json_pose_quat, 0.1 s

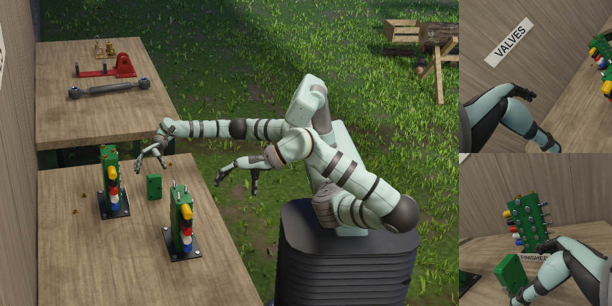R 690 -207 91, -22 85 -47, 97 25 0, 81, tips 13 -10 103, 20 89 104, 6 90 106. L 421 362 400, 33 0 -94, -94 0 -33, 81, tips 13 11 103, 20 -88 105, 5 -90 105. Base. Camera 519 1482 1157, -6 -86 -51, -100 4 4
{"right": {"position": [0.690, -0.207, 0.091], "rotation": [0.407, -0.524, -0.679, -0.315], "gripper": 0.081, "thumb": [0.013, -0.010, 0.103], "index": [0.020, 0.089, 0.104], "middle": [0.006, 0.090, 0.106]}, "left": {"position": [0.421, 0.362, 0.400], "rotation": [0.120, -0.696, 0.698, -0.116], "gripper": 0.081, "thumb": [0.013, 0.011, 0.103], "index": [0.020, -0.088, 0.105], "middle": [0.005, -0.090, 0.105]}, "base": [0.000, 0.000, 0.000]}

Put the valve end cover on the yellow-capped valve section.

{"right": {"position": [0.688, -0.203, 0.089], "thumb": [0.013, -0.008, 0.104], "middle": [0.006, 0.089, 0.105]}, "left": {"index": [0.020, -0.089, 0.104]}}
